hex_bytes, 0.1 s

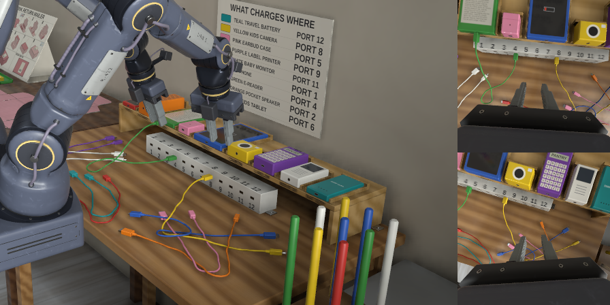R 8 477 1354, 14 95 28, 88 0 -48, 31. L -160 502 1550, 27 93 24, 65 0 -76, 31. Base. Camera 696, 2 35 94, 100 -5 0

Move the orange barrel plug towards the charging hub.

75892477B8208157A8B7D7F59548348377FA788B78800800800
